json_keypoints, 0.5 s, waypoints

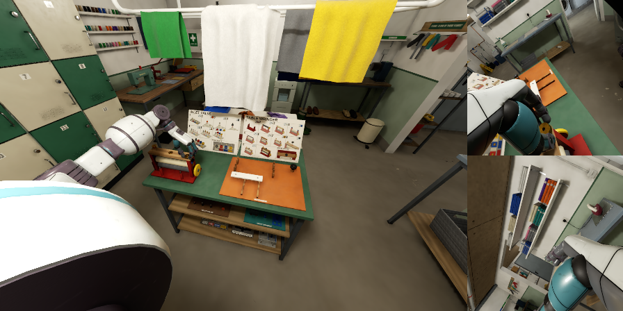R 398 -562 410, 91 39 15, 39 -92 3, 119, tips 21 -14 152, 30 130 154, 6 130 155. L 522 685 194, 0 1 -100, -43 90 1, 21, tips 24 -37 153, 30 -78 154, 5 -78 155. Base. Head 37 39. Camera 135 52 750, 62 47 -63, 61 -79 0
{"right": {"points": [288.6, -608.6, 392.7, 370.8, -498.0, 408.1, 424.7, -626.0, 412.8], "thumb": [21.3, -13.6, 151.9], "index": [29.9, 129.6, 153.6], "middle": [5.8, 130.2, 154.5]}, "left": {"points": [522.0, 683.6, 313.7, 512.8, 703.0, 193.9, 530.6, 666.0, 193.6], "thumb": [23.7, -36.6, 152.8], "index": [30.4, -77.8, 153.9], "middle": [5.1, -78.3, 154.6]}, "base": [0.0, 0.0, 0.000], "head": [0.653, 0.679]}

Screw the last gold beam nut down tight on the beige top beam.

{"right": {"points": [287.2, -608.4, 393.1, 369.4, -497.8, 408.5, 423.3, -625.9, 413.3], "thumb": [21.2, -13.5, 151.9]}, "left": {"points": [522.7, 681.6, 315.4, 498.8, 688.1, 195.5, 545.1, 676.3, 195.2], "thumb": [22.9, -34.2, 152.5], "index": [29.4, -82.0, 153.8], "middle": [5.1, -82.5, 154.5]}, "head": [0.651, 0.679]}
